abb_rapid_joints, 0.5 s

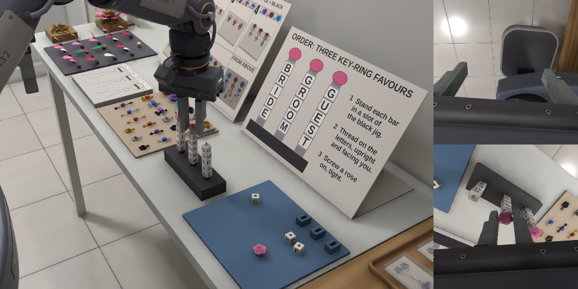R joints -41 65 -18 64 0 63 169, 528 90 121, 0 0 -100, -68 73 0, 20. L joints -15 -10 -2 132 -22 64 24, 261 217 230, 0 0 -100, 0 -100 0, 110. Torso joints 531. Base. Camera 230 -654 615, 35 75 -56, 91 -42 0
T_ROB_R: MoveAbsJ [-41.4,65.2,-18.4,63.6,-0.3,62.9,169.1], vmax, fine, tool0;
T_ROB_R: g_MoveTo 20.3;
T_ROB_L: MoveAbsJ [-15.2,-10.0,-2.2,132.2,-22.2,64.3,23.9], vmax, fine, tool0;
T_ROB_L: g_MoveTo 110.0;
Set_torso [531.2];
Set_base [0.0,0.0,0.0];

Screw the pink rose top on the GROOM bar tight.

T_ROB_R: MoveAbsJ [-43.2,65.9,-22.0,63.9,3.4,62.7,170.2], vmax, fine, tool0;
T_ROB_R: g_MoveTo 30.3;
T_ROB_L: MoveAbsJ [-15.2,-9.9,-2.3,132.3,-22.3,64.1,23.9], vmax, fine, tool0;
